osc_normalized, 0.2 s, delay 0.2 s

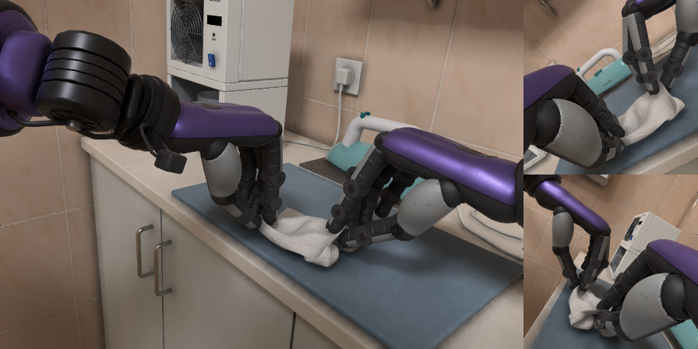R 750 -359 905, 32 49 -81, 67 49 56, 0, tips 26 69 218, 37 92 221, 7 88 220, -22 88 213, -48 92 191. L 794 -222 892, 29 -25 -93, -70 61 -38, 0, tips 26 -69 217, 37 -93 221, 7 -88 218, -22 -88 212, -48 -91 191. Camera 169 -256 1204, 93 5 -37, 8 -99 7

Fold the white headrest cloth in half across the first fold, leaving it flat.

[0.010, -0.007, 0.059, -0.099, -0.078, -0.002, 1.00, 0.000, 0.000, 0.000, 0.000, 0.000, 0.000, 0.000, 0.000, 0.000, 0.000, 0.000, 0.000, 0.000, 0.000, 0.000, 0.019, -0.023, 0.030, 0.000, 0.000, 0.000, 1.00, 0.000, 0.000, 0.000, 0.000, 0.000, 0.000, 0.000, 0.000, 0.000, 0.000, 0.000, 0.000, 0.000, 0.000, 0.000]
